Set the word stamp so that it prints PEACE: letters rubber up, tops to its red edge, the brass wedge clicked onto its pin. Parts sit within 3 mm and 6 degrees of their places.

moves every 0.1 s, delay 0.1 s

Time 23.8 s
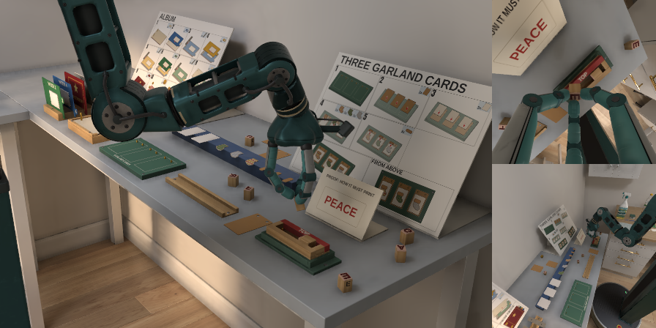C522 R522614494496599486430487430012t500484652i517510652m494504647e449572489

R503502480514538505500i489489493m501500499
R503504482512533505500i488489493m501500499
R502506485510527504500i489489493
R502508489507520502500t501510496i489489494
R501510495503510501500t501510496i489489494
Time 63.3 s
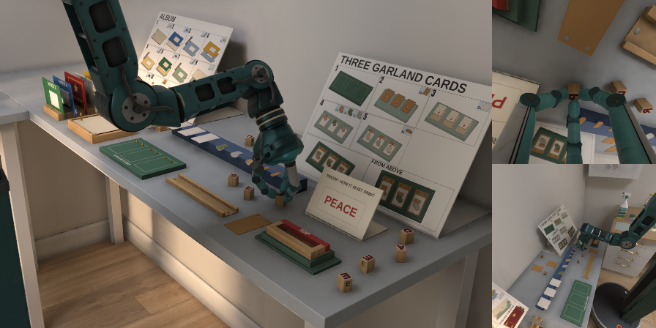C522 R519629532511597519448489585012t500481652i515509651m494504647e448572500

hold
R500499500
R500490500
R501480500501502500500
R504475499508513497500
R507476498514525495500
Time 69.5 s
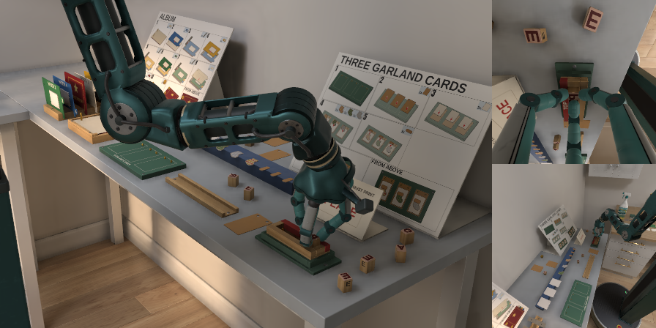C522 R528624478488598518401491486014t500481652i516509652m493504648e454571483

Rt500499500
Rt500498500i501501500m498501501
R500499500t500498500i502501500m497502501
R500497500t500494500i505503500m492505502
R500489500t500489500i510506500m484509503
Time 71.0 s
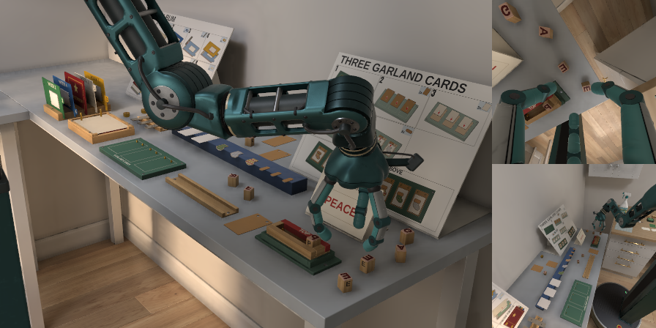C522 R540615457501600500470500405063t500460652i534520653m466520652e474560470

R491508481500483501500
R496510490500491500500
R499510497
hold
hold
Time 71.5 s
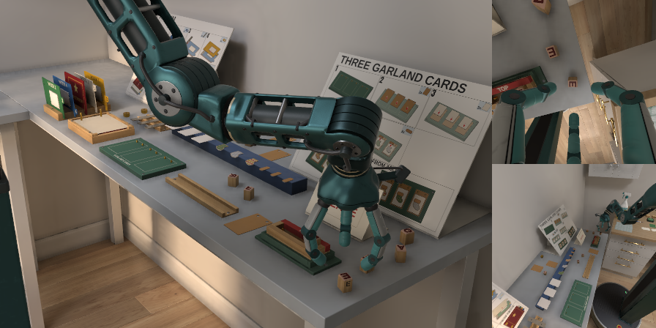C522 R538619453500600500481500402063t500460652i535520653m466520652e476558466

R500500500
hold
R500501501t500503500i497498500m502499500
R499506501t500508500i492496500m507496500
R499511502500499501500t500512500i489494500m510494500
R499516501t500512500i489494500m510494500
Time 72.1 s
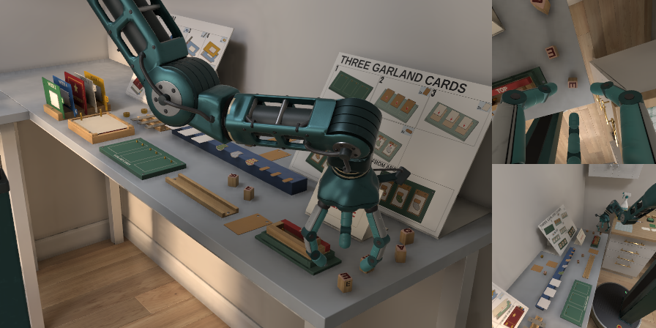C522 R538621453500600500481500402054t500464652i530518653m469518652e476558467

R500518501t500512500i489494500m510494500
R500517500t500512500i489494500m510494500
R500514500t500505500i495497500m509495500
R500509500t500505500i495497500m504498500
R500505500t500501500i498499499
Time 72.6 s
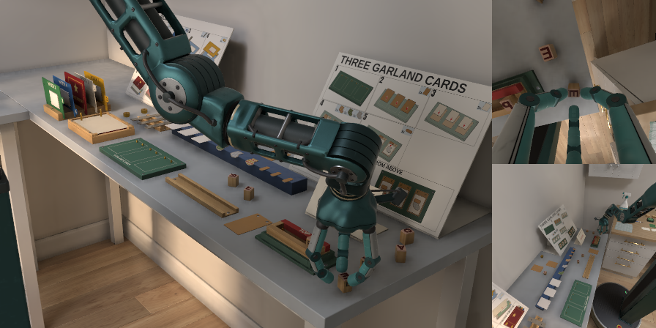C522 R538629454499600500482500402023t500480653i517510653m483510652e478556466

Rt500506497i493496496m504498497
R500501500t500509496i488493494m509495495
Rt500512494i486492492m512493493
Rt500511495m509495495
Ri487492493
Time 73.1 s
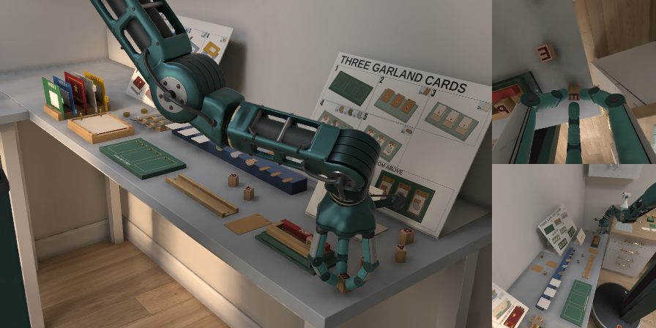C522 R538630454499600500482500402013t500482652i515509652m492504647e478556466

Rm501499500
R500499500
R500492500
R500484501
R500473503500502500500
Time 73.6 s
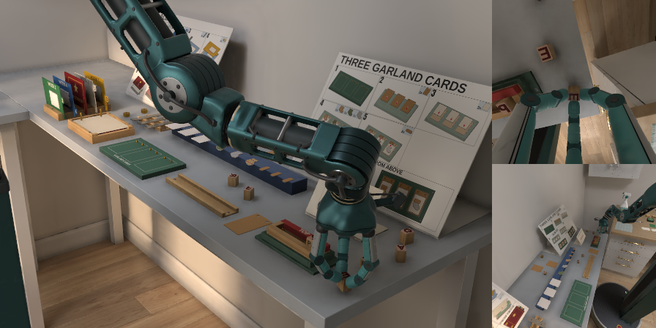C522 R538628454500600500482500402013t500482652i515509652m493504647e477557466

R502466508500506500500
R507469522500517500500
R511476537500529500500
R506488544500537500500m502498499
R497496543500541500500
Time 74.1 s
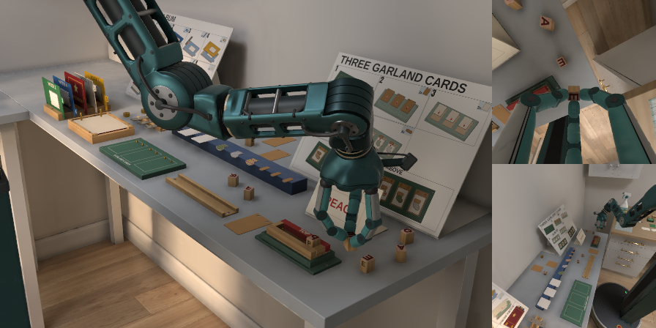C522 R541613468500600500444500417013t500482652i515509652m493504647e470564476

R483500534501541499500
R473500526501540498500
R468502518501536499500
R470505513501531499500i488492494
R478511509501522499500
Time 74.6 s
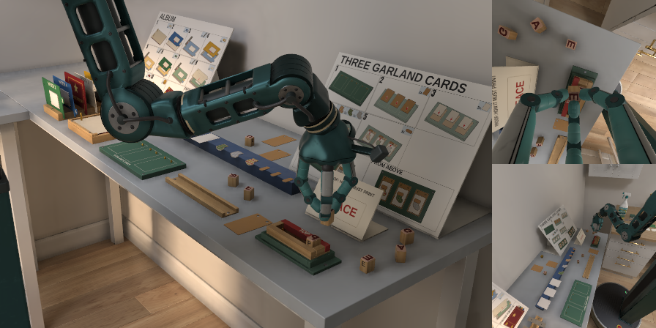C522 R528614481502600501404502473012t500482652i515509652m494504647e447573487

R486516506500514500500
R494516503500507501500i488491494m502498498
R498512501t500510496i488491494m502498498
R500506500i488491494m502498498
Ri488491494
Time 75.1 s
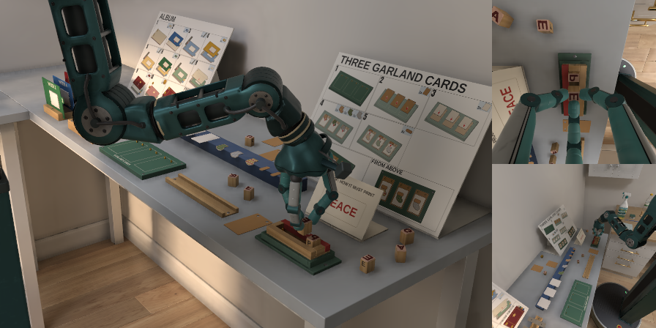C522 R524620483502600501401502486012t500482652i515509652m494504647e441573489

Ri488491493
Ri488491493
Ri488491493
R501501500500501500500i488491493
R502502499i489491493
R501503500i489491493
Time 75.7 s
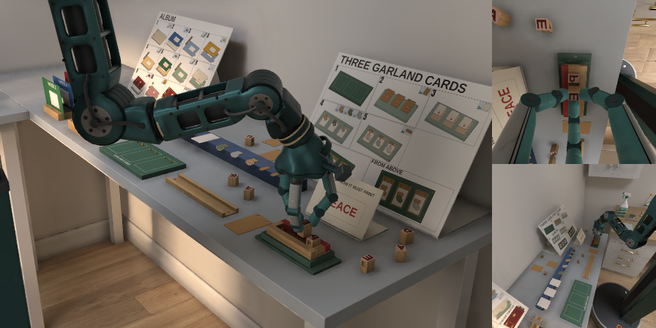C522 R525620483502600501401502487012t500482652i515509652m494504647e441573489

R500504500i489491494m502498499
R500504500i489491494m502498499
R500504500i489491494m502498499
R500505500i489490493m502498498
R501507499i489490493m502498498
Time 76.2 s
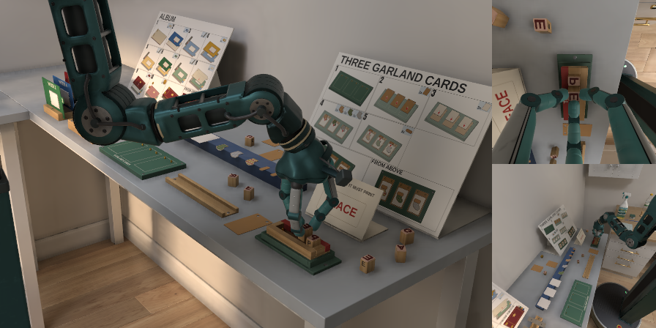C522 R525623483502600501401502487012t500482652i515509652m494504647e441573489

R502506498i489490493m502498498
R502503497i489490494m502498499
Ri489490494m502498499
R501501499i489490494m502498499
Ri489490493m502497498
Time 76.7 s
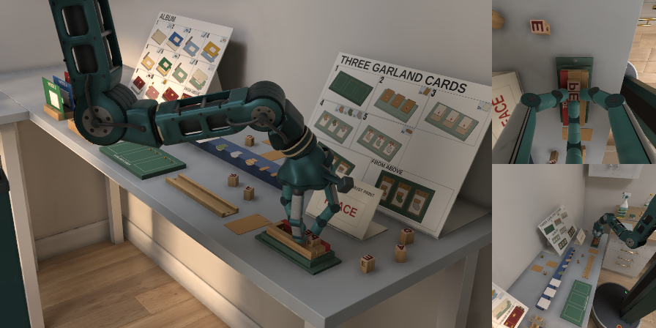C522 R525625482502600501401502487012t500482652i515509652m494504647e442573488

Ri489490493m502497498
Ri489490493m502497498
Ri490490494m502497498
R500499500t500508497i492492496m501498499
Rt500503499i497497499m500499500
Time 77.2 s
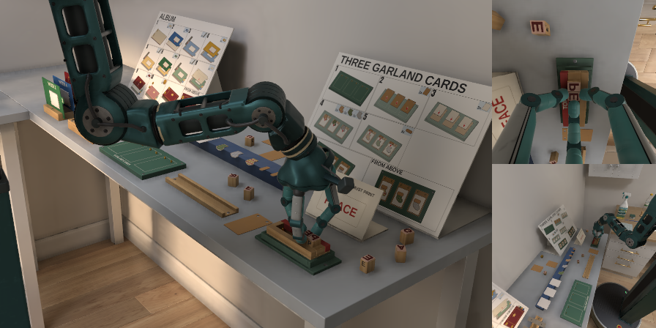C522 R526625482502600501401502487012t500482652i515509652m494504647e442573488

R500499500t500499500i501500500m499500500
Rt500499500m499501500
Rt500498499i501501499m498501500
R500499500t500498499i502501499m497502500
R500497500t500494500i505503500m493504502
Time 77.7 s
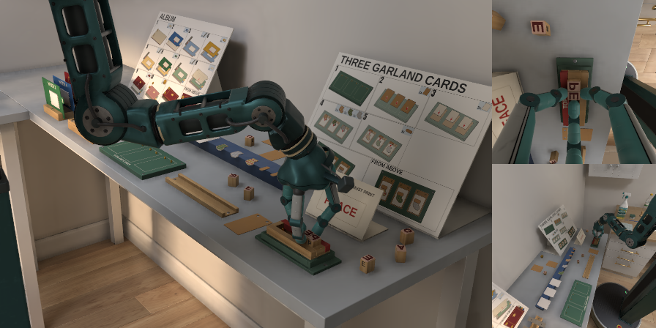C522 R526624482502600501401502487016t500479652i517510652m492504647e442573488

R500490500t500489500i510506500m485509504
R500480500t500485500i514508500m480512504
R500469500500501501500t500486500i514508500m480512504
R500463500m486508502
R500466500500500501500m492505501
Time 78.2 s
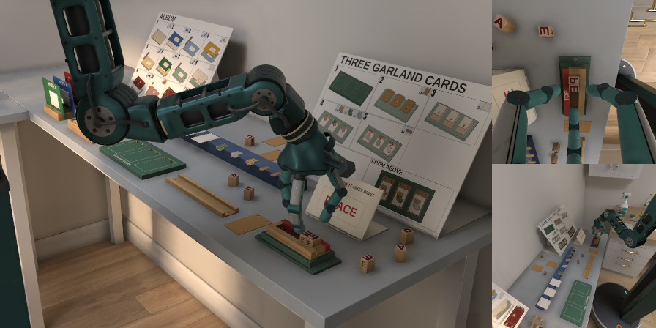C522 R526614482501600501401501488055t500462652i532518652m471517652e444573488

R500472500
R500481500
R501488500500500501500
R500494500
hold
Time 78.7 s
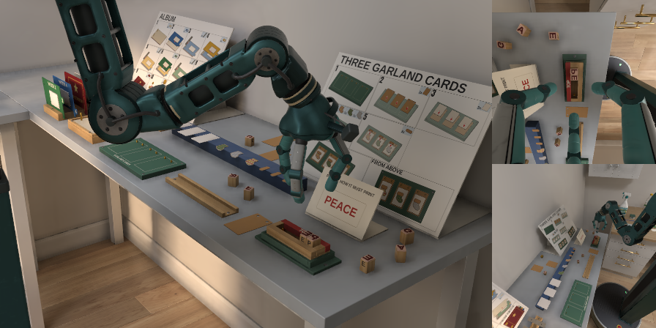C522 R526602482500600500401501487063t500460652i535520652m466520652e449572487

hold
hold
B503500503
B514500510
B528501521
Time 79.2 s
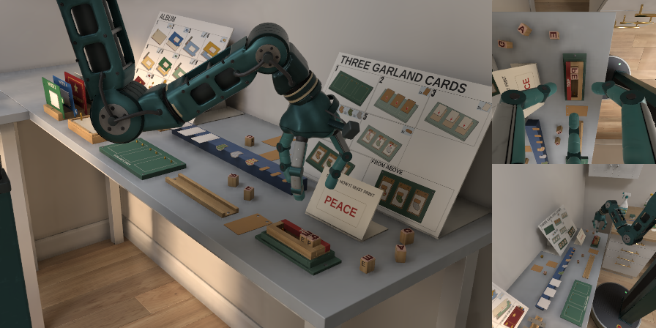C522 R527601484501600501401501486063t500460652i535520652m466520652e451572489

R504502503 B541501531
B551502537
B557502542
B559502543
B557502542
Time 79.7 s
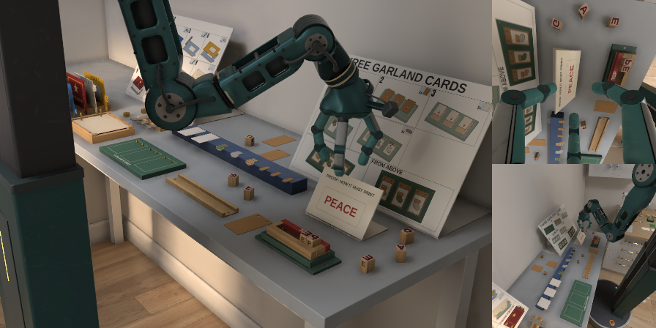C522 R550602516500600500404500472063t500460652i535520652m466520652e472572509

B551502539
B541501531
B529501521
B515500511
R497498496
